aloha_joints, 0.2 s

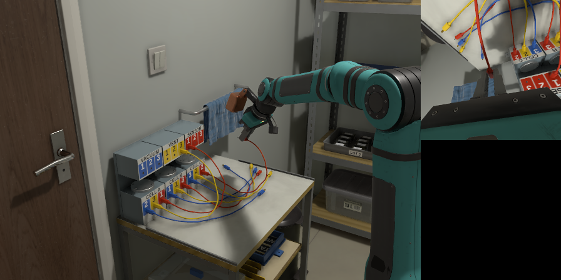R joints 18 3 106 20 43 -37, 763 -171 192, 54 7 -84, -14 99 -1, 12. Base. Camera -283 763 769, 74 -55 -39, -61 -79 -2
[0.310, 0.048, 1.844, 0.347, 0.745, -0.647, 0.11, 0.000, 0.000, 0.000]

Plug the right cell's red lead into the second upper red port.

[0.235, 0.002, 1.875, 0.366, 0.774, -0.667, 0.00, 0.000, 0.000, 0.000]
